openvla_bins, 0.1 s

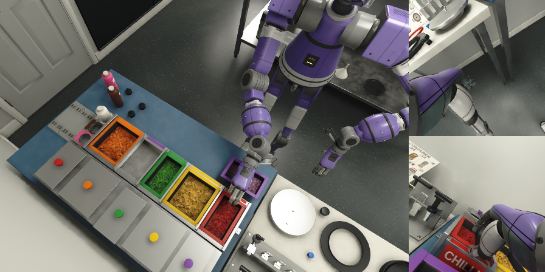R 121 240 940, -32 79 52, -42 38 -83, 30, tips 16 24 124, 24 69 125, 6 69 125, -10 40 65. L 589 133 1236, 9 24 97, 48 -86 17, 96, tips 15 12 123, 21 -106 124, 4 -106 125, -13 -107 122. Base. Camera 1894, 3 -45 -89

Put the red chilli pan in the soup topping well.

128 127 128 128 128 128 126 128 128 128 128 128 128 128 128 128 128 128 128 128 128 128 128 128 128 255 128 128 128 128 128 128 128 128 128 128 128 128 128 128 128
